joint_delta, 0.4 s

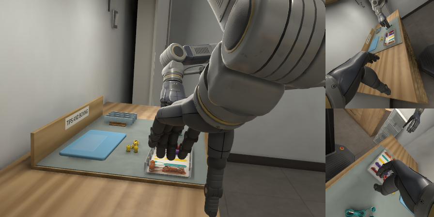R joints 55 80 -97 97 113 -67 -67, 402 -135 68, 0 1 -100, -20 98 1, 26, tips 15 27 124, 24 67 125, 7 67 126, -10 40 66, -21 39 59. L joints 16 107 113 90 -96 -115 -164, 349 393 145, 8 -18 -98, -40 89 -20, 96, tips 15 12 123, 21 -106 124, 4 -106 125, -13 -107 122, -28 -104 102. Torso joints 509. Base. Camera 358 780 313, 10 -97 -21, -99 -11 8

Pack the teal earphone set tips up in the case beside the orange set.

R541491501386537362274501t500500500i500500500m500500500r500500500l500500499 L500500500500500500500500 B500500500
